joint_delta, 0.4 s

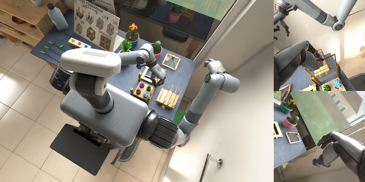R joints 8 25 17 127 43 -86 -26, 543 -341 1174, 33 -8 -94, 80 54 24, 51, tips 17 13 123, 27 80 124, 6 80 124, -13 40 66. L joints 33 25 -47 119 74 -76 -8, 358 -108 1085, -33 -12 -94, -3 99 -12, 0, tips 17 -36 123, 24 -50 125, 6 -49 125, -14 -43 56. Torso joints 817. Base. Camera -15 -147 1924, 31 14 -94, 47 -88 3

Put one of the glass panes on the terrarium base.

R500500500500500500500501t500499500i500500500m500500500r500500499 L460498453445461557434501t504473488i499516493m500512492r500500500 B500500500
